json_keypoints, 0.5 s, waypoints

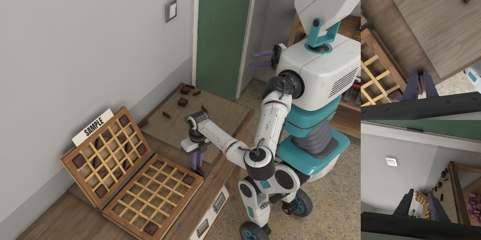R 420 -86 196, 42 91 0, 1 0 -100, 45. L 191 488 21, 0 -1 -100, -8 -100 1, 18. Base. Camera -425 1073 1070, 57 -46 -68, -63 -78 0
{"right": {"points": [369.1, -194.6, 195.6, 419.7, -85.8, 228.1, 420.1, -86.0, 163.4]}, "left": {"points": [191.7, 488.8, 140.9, 189.6, 469.4, 21.0, 192.8, 507.0, 20.8]}, "base": [0.0, 0.0, 0.000]}

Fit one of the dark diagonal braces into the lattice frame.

{"right": {"points": [369.1, -194.5, 194.8, 419.8, -85.7, 227.3, 420.1, -85.8, 162.6]}, "left": {"points": [191.4, 488.4, 136.0, 190.6, 478.1, 16.0, 192.2, 498.0, 15.9]}}
